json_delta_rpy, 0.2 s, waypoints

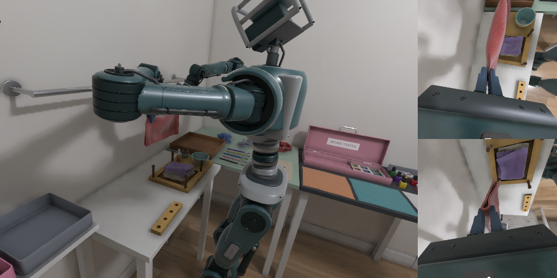R 434 -81 343, 29 34 -89, -95 -1 -31, 13. L 437 116 347, 28 -44 -85, -95 0 -31, 6. Base. Camera -55 771 586, 32 -88 -36, -92 -38 10

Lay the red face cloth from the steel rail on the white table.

{"right": {"position": {"x": 0.1, "y": 0.2, "z": 0.2}, "rotation": {"roll": 0.0, "pitch": -0.2, "yaw": 0.0}, "grip": 0.08}, "left": {"position": {"x": -0.2, "y": 0.2, "z": 0.2}, "rotation": {"roll": -0.5, "pitch": 0.1, "yaw": 0.0}}, "base": {"forward": -1.1, "left": 59.6, "turn_left": 0.2}}
